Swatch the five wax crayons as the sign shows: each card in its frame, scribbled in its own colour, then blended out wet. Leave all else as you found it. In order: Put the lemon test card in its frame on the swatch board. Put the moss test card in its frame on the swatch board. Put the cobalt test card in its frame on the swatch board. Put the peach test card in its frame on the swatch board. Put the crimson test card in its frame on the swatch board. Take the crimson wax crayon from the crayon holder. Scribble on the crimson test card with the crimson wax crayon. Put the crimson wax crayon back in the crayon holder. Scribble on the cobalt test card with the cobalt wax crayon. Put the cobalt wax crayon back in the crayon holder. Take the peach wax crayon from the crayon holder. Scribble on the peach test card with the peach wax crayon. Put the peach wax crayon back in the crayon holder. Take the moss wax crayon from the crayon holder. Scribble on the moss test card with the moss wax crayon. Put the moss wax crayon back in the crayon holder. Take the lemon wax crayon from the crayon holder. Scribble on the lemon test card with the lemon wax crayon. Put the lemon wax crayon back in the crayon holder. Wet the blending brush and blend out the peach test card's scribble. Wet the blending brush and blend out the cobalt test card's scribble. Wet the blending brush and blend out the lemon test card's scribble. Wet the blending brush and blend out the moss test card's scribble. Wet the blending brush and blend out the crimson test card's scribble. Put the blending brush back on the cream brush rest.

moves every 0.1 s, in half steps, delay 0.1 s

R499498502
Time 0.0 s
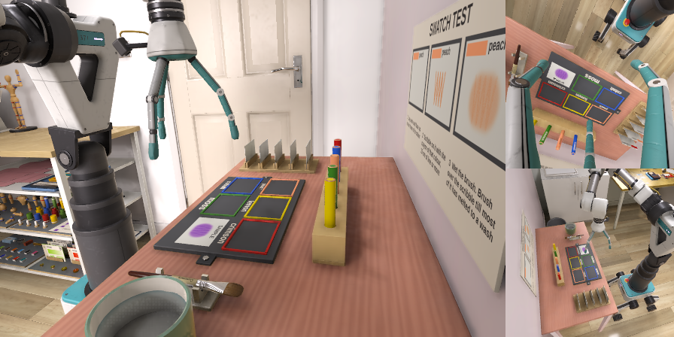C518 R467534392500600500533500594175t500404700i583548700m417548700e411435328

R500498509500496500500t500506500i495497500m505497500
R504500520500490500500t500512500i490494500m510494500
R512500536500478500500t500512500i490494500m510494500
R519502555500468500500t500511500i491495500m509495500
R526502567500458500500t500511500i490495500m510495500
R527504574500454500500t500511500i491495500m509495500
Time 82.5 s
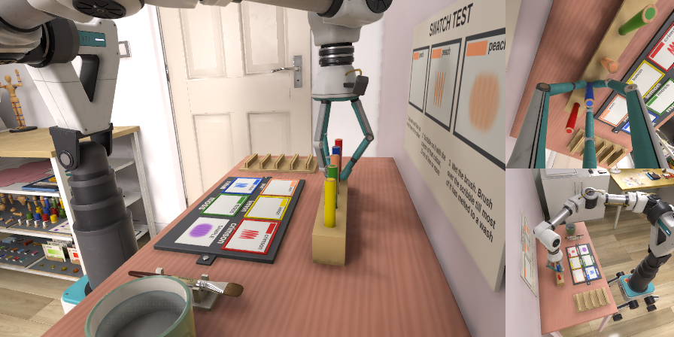C518 R538556390500600499405500531013t500485699i511506699m489505699e457471354

Rt500496500i504502500m496502500
Rt500490500i510506500m489506500
Ri510506500m490506500
Rm493505500
Rt500498501
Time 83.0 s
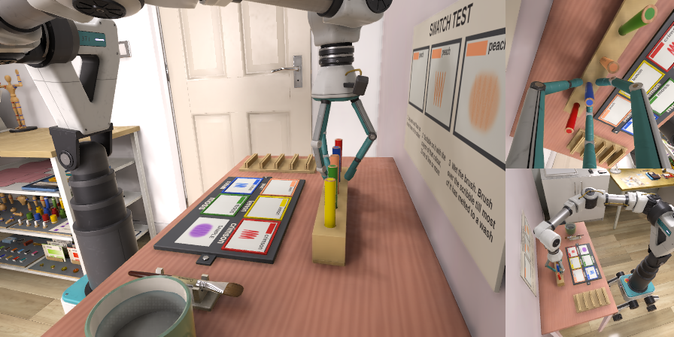C518 R538556390500600499405500531034t500475699i520511699m480511699e457471354

R493496497
R486492491502500501500
R479492473
R478492457
R478496443e471496462
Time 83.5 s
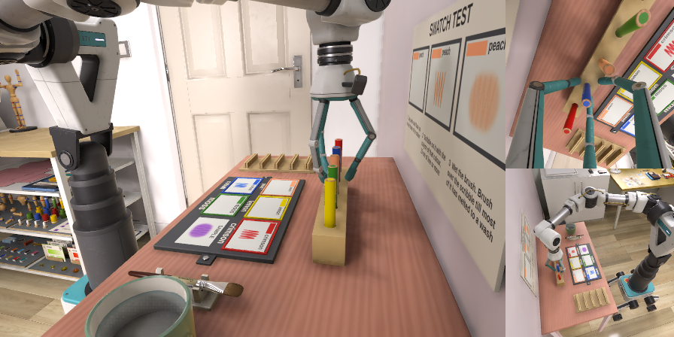C518 R537556388500600499405500531039t500473700i523512699m477513699e456471352

R478498437
R486500445
R493502457
R499502473
R501502489500500500500
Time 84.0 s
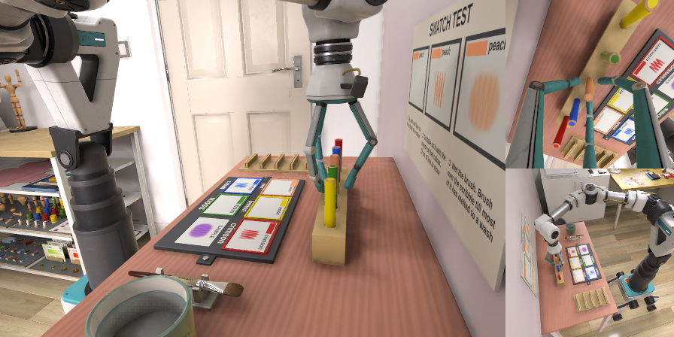C518 R533556377500600500405500531039t500473700i523512699m477513699e450470346

hold
hold
hold
Rt500505500i497499501m503498501
hold
Rt500506500i496498500m504498500
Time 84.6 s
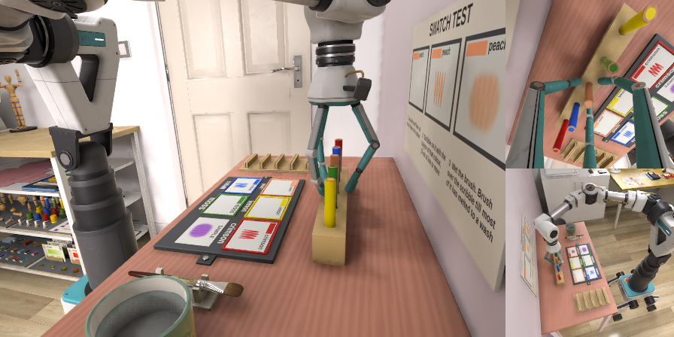C518 R533556376500600500405500531035t500476700i521512700m479512700e450471345

Rt500505500i495497500m505497500
Rt500505500i495497500m505497500
Rt500505500i496497500m505497500
Rt500505500i495497500m505497500
Rt500505500i495497500m505497500
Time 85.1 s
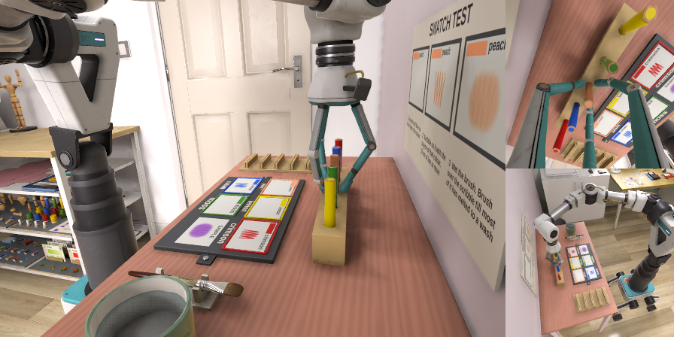C518 R533556376500600500405500531019t500485700i515508700m486508700e450471345

Rt500506500i495498500m505497500
Rt500500499i495497500m505497500
R497498501t500504498i496498498m504498498
Rt500512496i487492494m514492494
Rt500520493i478488489m523487489
Rt500522492i474485488m527485487
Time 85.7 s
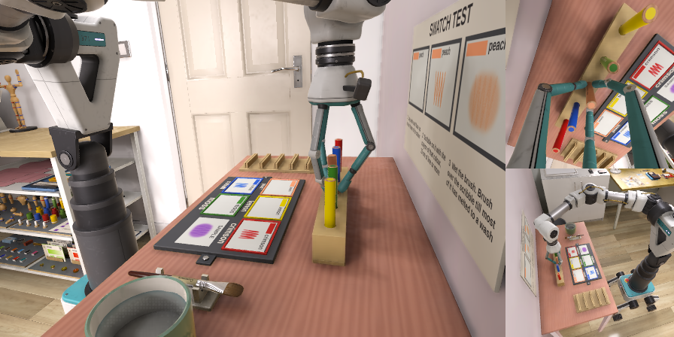C518 R533556376500600500405500531011t500488699i510505699m489506700e450471345

R499490502
R499474502t500516494i481489491m520487490
R501450503501500503500t500515495i483490493m518488492
R500418504502500505500m518488491
R489408519503500508500i483490492m519488491
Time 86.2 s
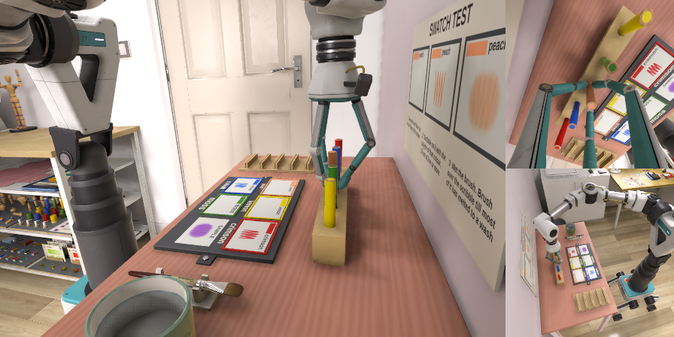C518 R533554375500600500405500531009t500489699i509505699m490506700e450470345

R461428550
R434460582502500505500
R412490605
R404504612
R400512617e491492491
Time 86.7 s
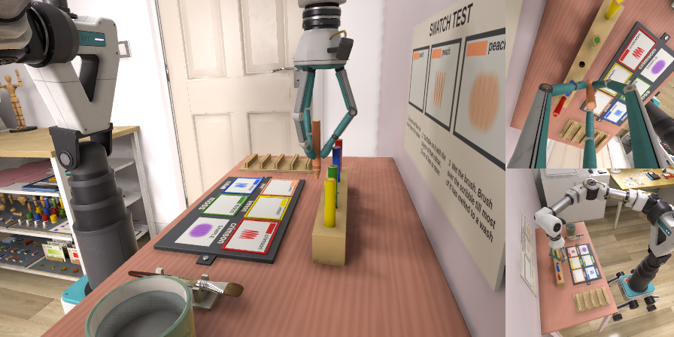C518 R526542385496600502405496531009t500489699i509505699m490506700e449464345

R405522610i481489491m520487490
R416540596t500514495i483489492m519488491
R438556573
R462562544i483490492
R481552522
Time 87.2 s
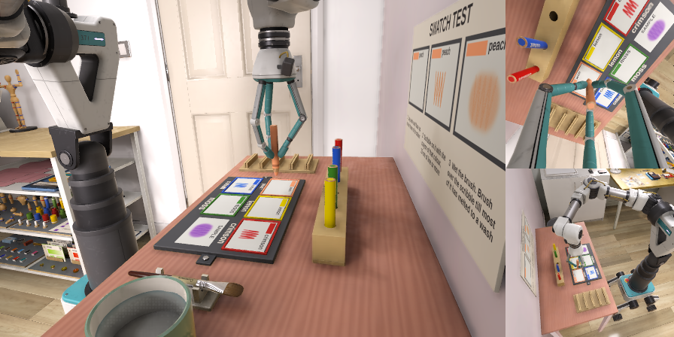C518 R509548406496600501405496531009t500489699i510505699m490506700e448464344

R491532509
hold
hold
hold
hold
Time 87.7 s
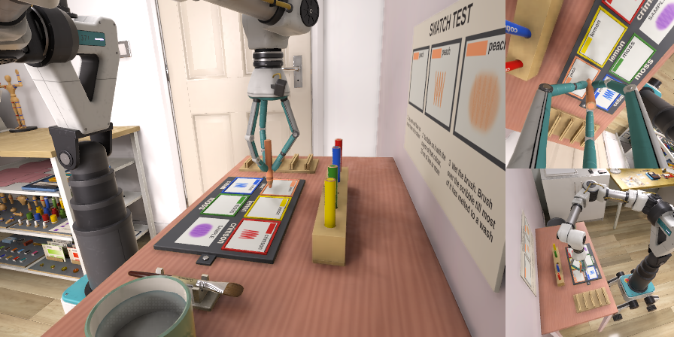C518 R507555408495600502405495531009t500489699i510505699m490506700e449467344

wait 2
R499500502
R499504502
R498508504
R498510504
R498508504
R499498502t500516494i480488491m521486490
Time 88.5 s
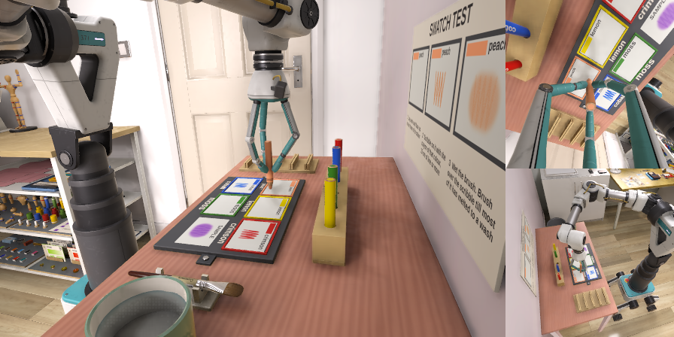C518 R507556409495600502405495531009t500489699i509505699m490506699e449468344

hold
hold
hold
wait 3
R504500502
R531500495
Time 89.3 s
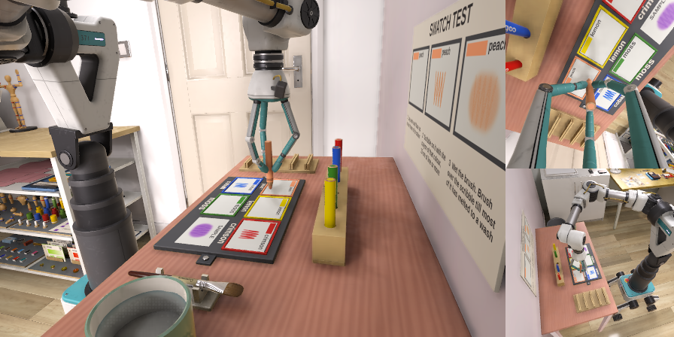C518 R507556408495600502405495531009t500489699i509505699m490506699e449468344

R560500490
R560498490t500517494i479488491m522485489
R535498496t500518493i478487490m523484488
R481498513t500520492i475486488m526483486
R440498525
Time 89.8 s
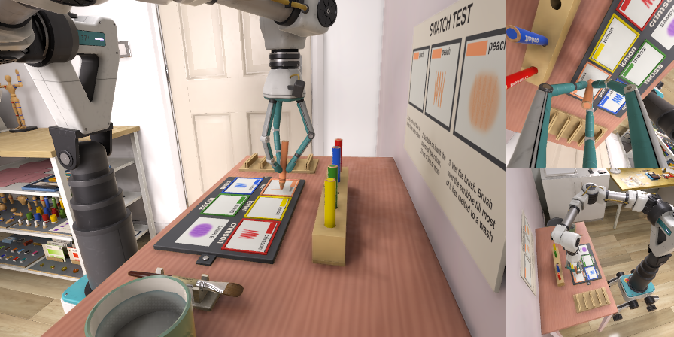C518 R515556407495600502405494531009t500489699i509505699m490505699e452469348

R437498526
R463498518t500519493
R519500502
R561498491
R564498490
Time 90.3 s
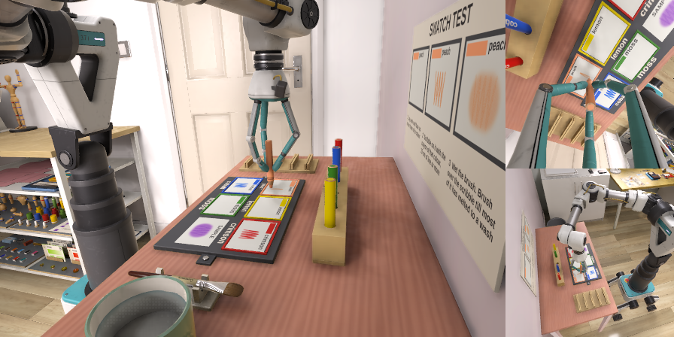C518 R508556410496600502405495531009t500489699i509506699m490505699e450468346

R537498497
R481498513
R440498525
R437498526
R464498516i476485488m527484486
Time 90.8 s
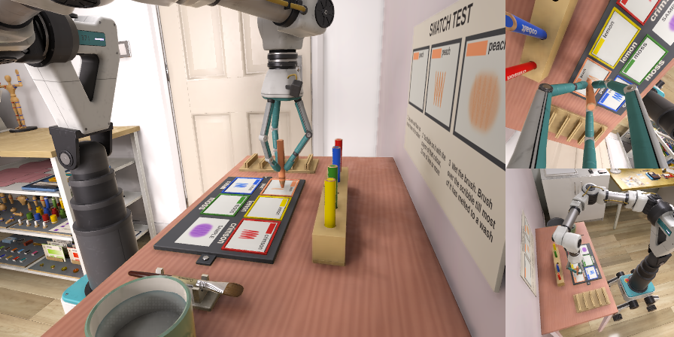C518 R512556410495600502405495531009t500489699i509506699m490505699e452469348

R519500502e511500514
R561500491
R564498490
R535498496
R481498513
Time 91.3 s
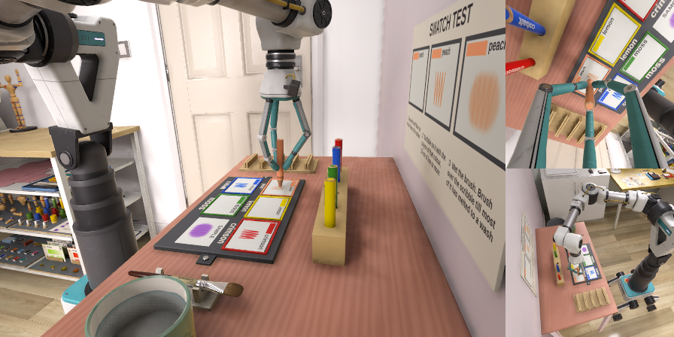C518 R513556411495600502405495531009t500489699i509505699m490505699e453469350

R440498525
R437498526
R464498516
R519500502
R561500491
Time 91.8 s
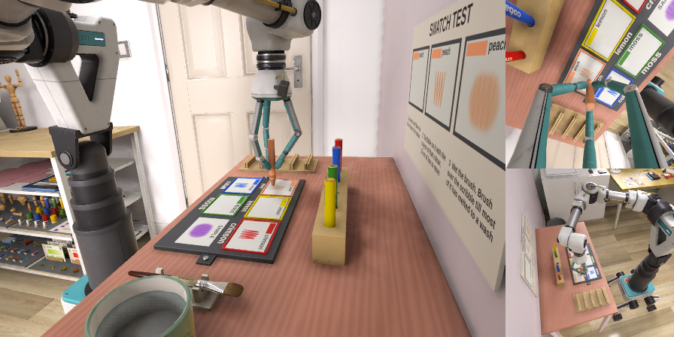C518 R508556413496600502405495531009t500489699i509505699m490505699e452468348

R564498490
R537498497
R483498512
R442498526
R439498527
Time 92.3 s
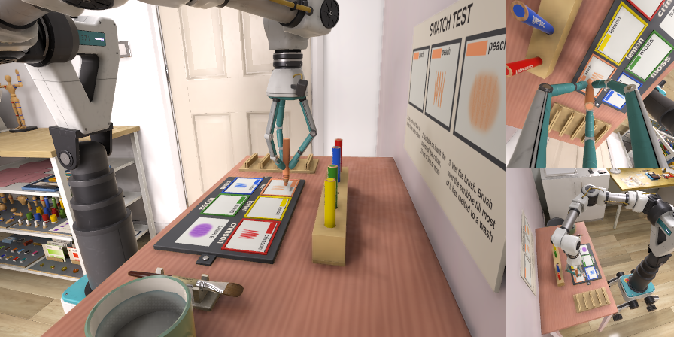C518 R516556412495600502405494531009t500489699i510505699m490505699e454469351

hold
R486488511
R503478508
R505476509
hold
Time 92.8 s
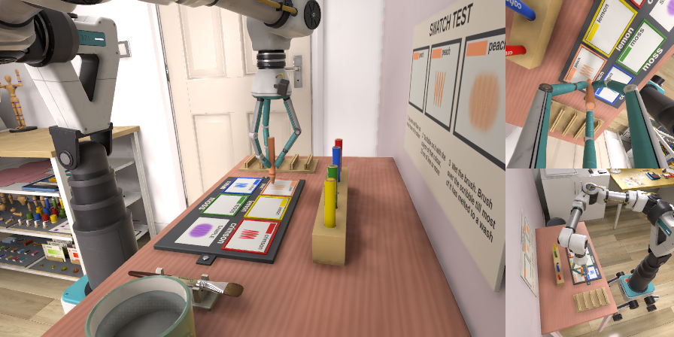C518 R509555416495600502405495531009t500489699i510505699m490505699e453468349

hold
hold
hold
R503488495498500495500
R507476485496500489500
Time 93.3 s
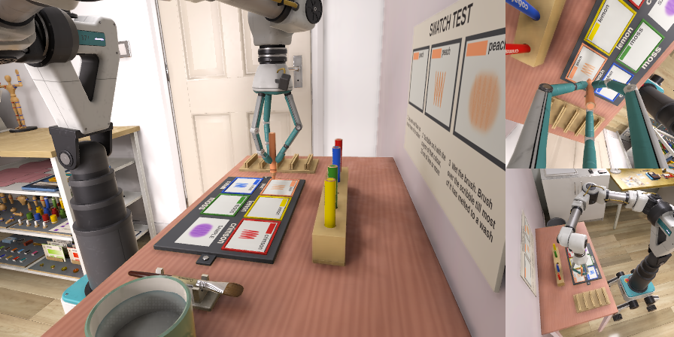C518 R509553416495600502405495531009t500489699i510505699m490505699e453467350

R516456465495500478500e471462471
R524440447494500471500e457454458
R537436425493500468500
R548444405493500472500
R559462391496500480500
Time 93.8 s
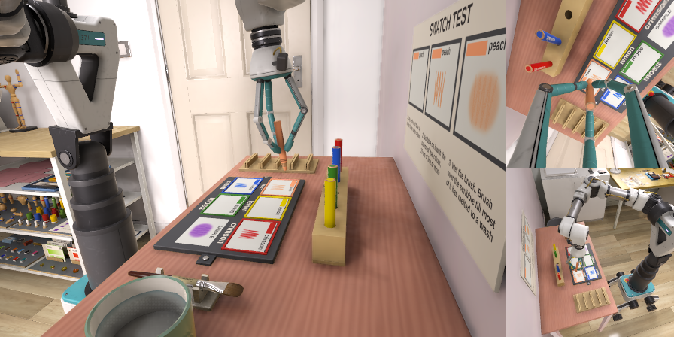C518 R515544406511599498406511531009t500489699i510505699m490505699e447461345

R563480382498500490500
R567490379
R565498382
R552516405
R539534434
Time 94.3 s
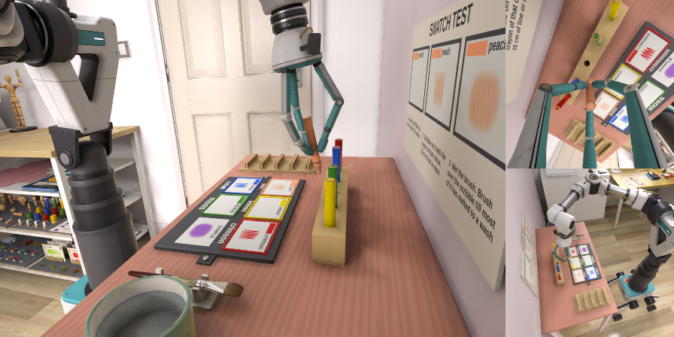C518 R528541383517599497406517531009t500489699i510505699m490505699e441461338

R523546464i475486488m528485486
R511544485
R503530497
hold
R499504502t500512496i483490492m519487490
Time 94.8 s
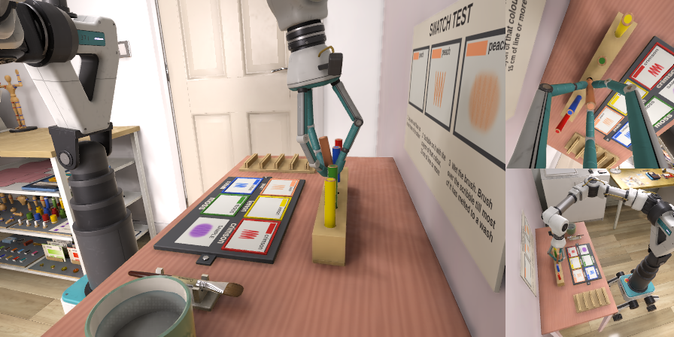C518 R532548376517599497406517530009t500489699i509505699m491507699e441466337

hold
Ri482490493
Rt500513496
R499500502
R502504501
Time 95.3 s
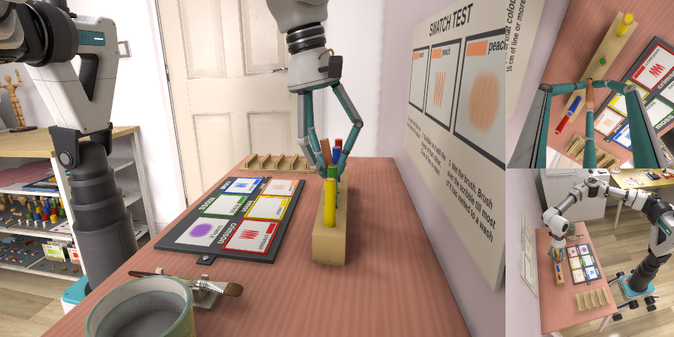C518 R532549376517598497406517530010t500488699i510505699m490506699e441466337

R506506501498500499500
R506508501
R504508502
R498506504
R493504506t500514495m519487491
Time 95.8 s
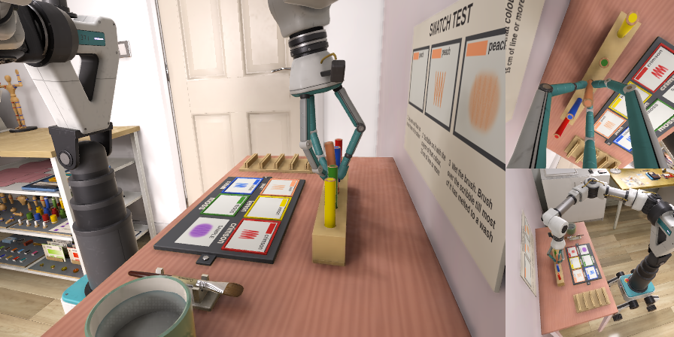C518 R533551376517598496406518530009t500488699i510505699m490506699e442467338

R489504506
R491502505502500505500
R499502502505500513500
R509504500507500523500
R514506498508500526500t500515495
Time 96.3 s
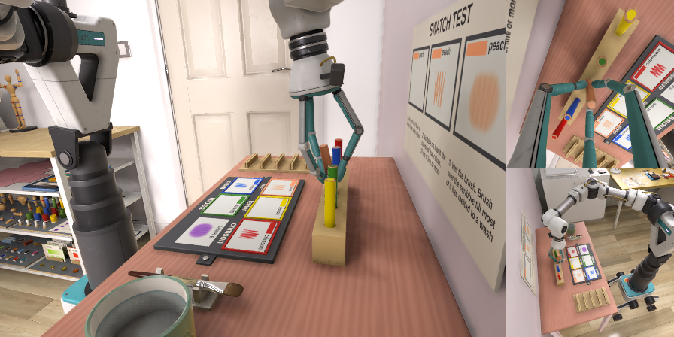C518 R532552376514599497406514531010t500488699i510505699m490505699e442468338

R516506499508500526500t500517494i479489491m522486490
R512506499506500520500t500520493i476487489m525485488
R508508502504500515500t500520492i475486488m526484487
R504512502
R502512501
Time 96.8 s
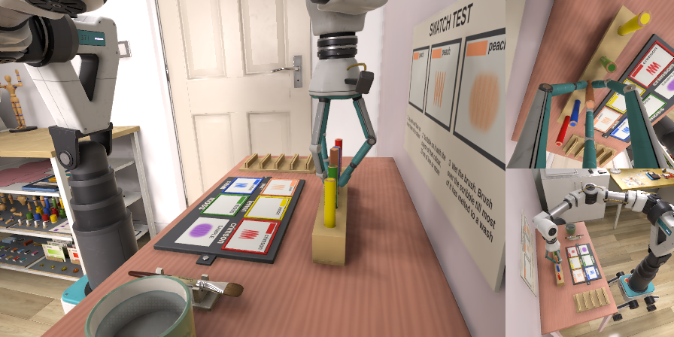C518 R534554376499600502405498531009t500489699i509505699m490505699e450471345

R499512502
R499508502
hold
hold
hold
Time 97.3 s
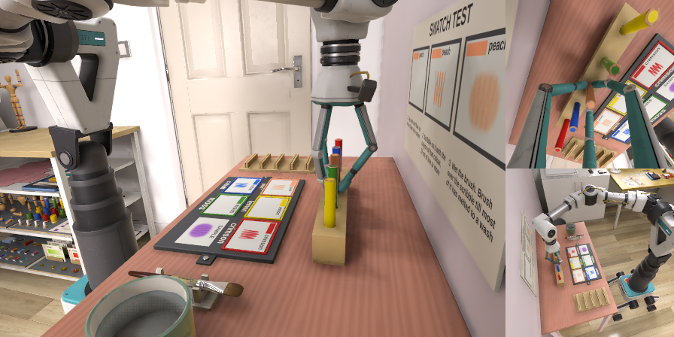C518 R534556375498600502405497531009t500489699i509505699m490505699e451473346

Rt500517494i477487489m524485488
R499498502t500508498i489494496m511493496
Rt500499500i500500501m500500501
Ri501501500m499500500
Rt500499499i501501499m499501499
Rt500498499i502501499m499501499
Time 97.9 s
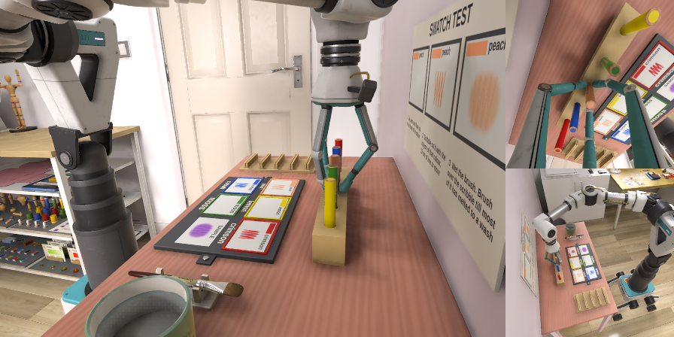C518 R534556375498600502405497531013t500487699i511506700m488506700e451473346

Rt500496500i503501500m497501500
Rt500491500i509505500m492505500
Rt500489500i510506500m490506500
Rt500492500i508505500
hold
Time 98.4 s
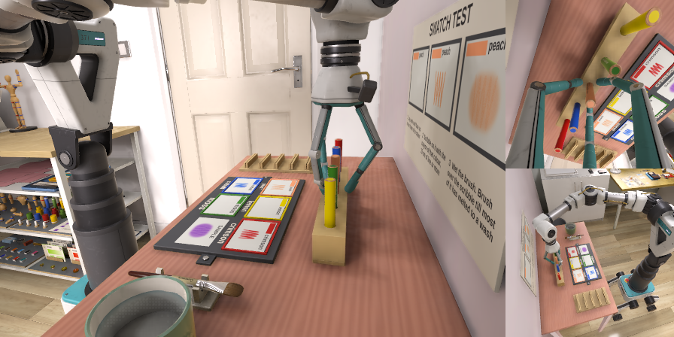C518 R534556375498600502405497531035t500475699i521512699m479512699e451473346

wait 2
R493496501498500499500
R486492498495500496500
R478492481
R473492463495500496500
R474494446
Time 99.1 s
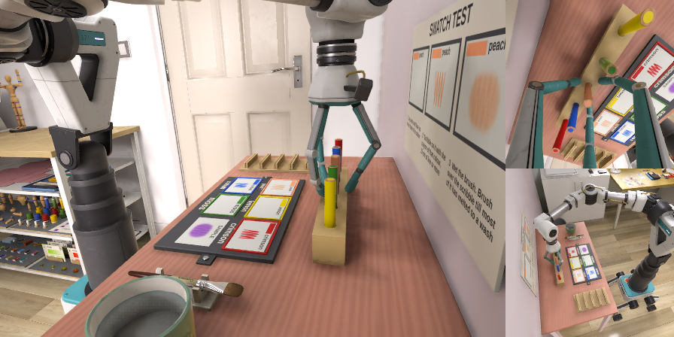C518 R533556375499600501405499531039t500474699i523513699m477513699e449472344

R476496436e469494468
R483498441
R491502452
R498502471
hold
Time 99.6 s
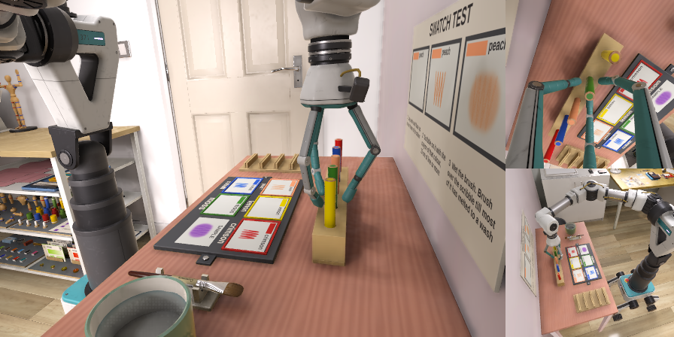C518 R528555363500600500405500531039t500474699i523513699m477513699e443471338

hold
R499498502
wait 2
Rt500502500i497499500m503499500
Rt500503500i496498500m504498500
Rt500503500
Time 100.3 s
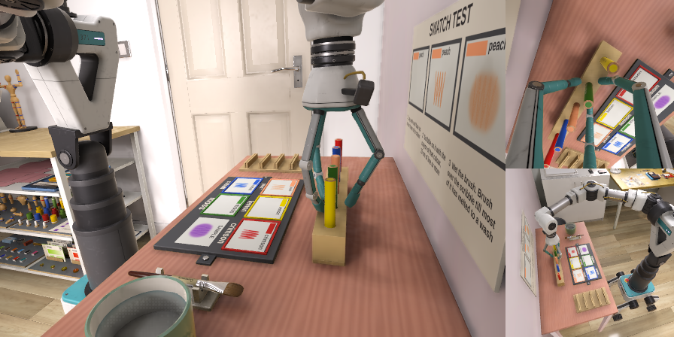C518 R529556361500600500405500531038t500474699i522513699m478513699e443471338

Rt500503500i496498500m504498500
Rt500503500i496498500m504498500
Rt500503500i496498500m504498500
Rt500503500i496498500m504498500
Rt500503500i496498500m503498500
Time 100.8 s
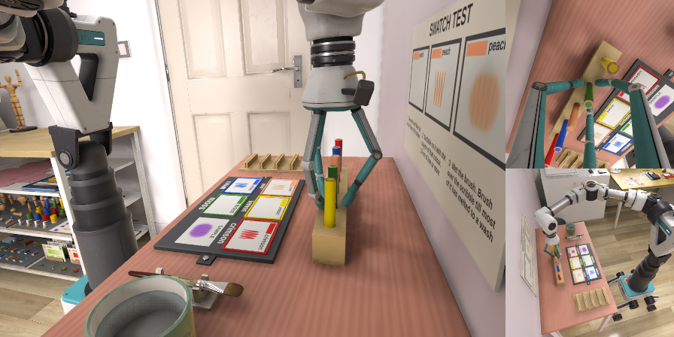C518 R529556361500600500405500531025t500480699i516509699m484509699e443471338

Rt500503500i497498500m503498500
Rt500503500i497498500m503498500
Rt500503500i497498500m503498500
Rt500503500i497498500m504498500
Rt500503500i496498500m504498500
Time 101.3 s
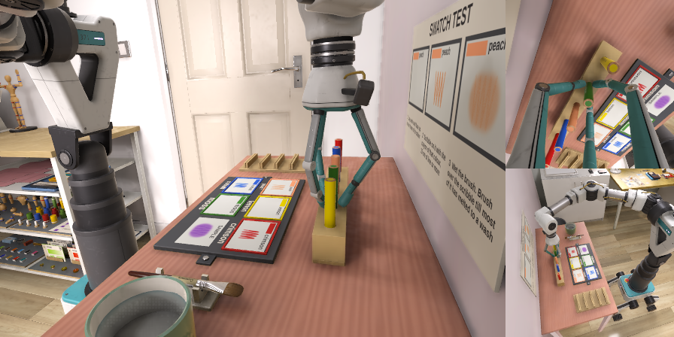C518 R529556361500600500405500531014t500484699i511506699m489506699e443471338

Rt500501500i498498499m502499499
Rt500508497i488493495m511493495
Rt500516494i479488490m520488490
R499494502t500519492i475486488m524486488
R499480502501500503500i477485488
R501458503
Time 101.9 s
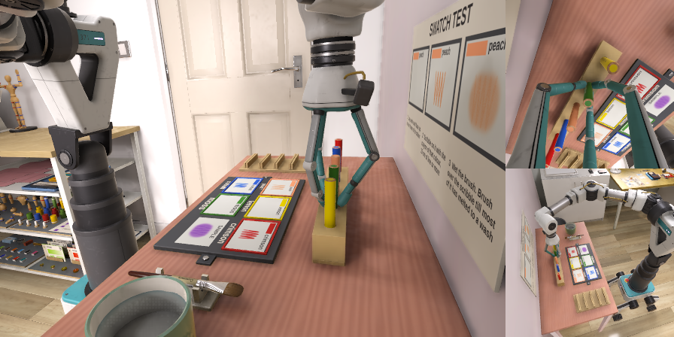C518 R529556361500600500405500531009t500487698i508506699m491506698e443471338

R501430503502500505500t500517494m523485489
R492412507501500507500
R463420523501500507500
R430444543
R399472557
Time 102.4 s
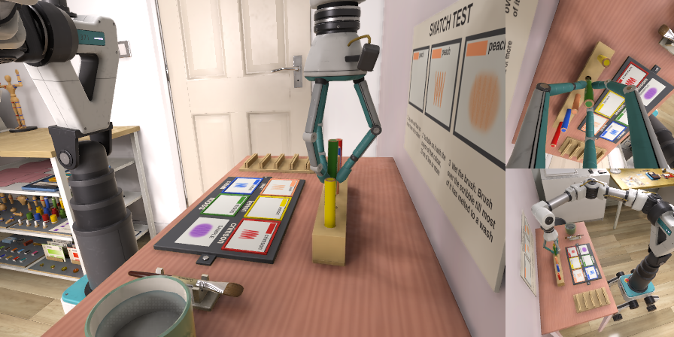C518 R528545362497600501405497531009t500487698i508506699m492506698e443466339

R380492564
R374504568
R372508569e439496455
R373510569e445496462
R373510569e448498465
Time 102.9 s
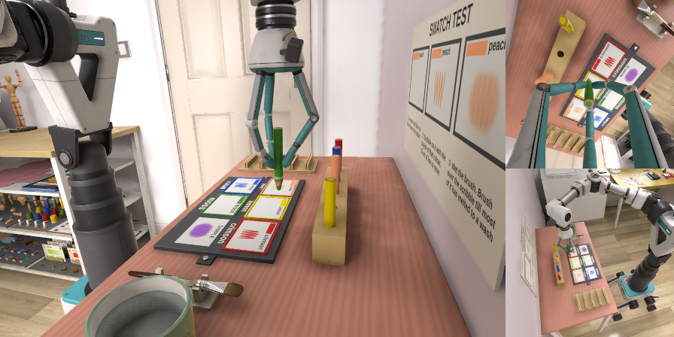C518 R506542374496600501405496531009t500487698i508506699m492506698e431463330

R373510569e454504470
R380518566e463506476
R400536555
R425552543
R455558526
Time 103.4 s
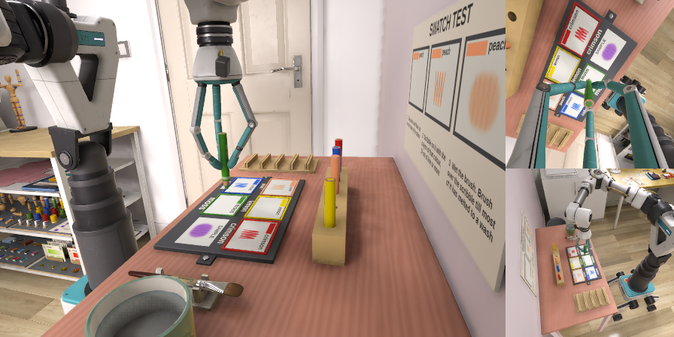C518 R483546387497600501405496531009t500487698i508506699m492506698e423463324

R478550514
R490530507501498503500i478484489m522484489
R497514503
hold
hold
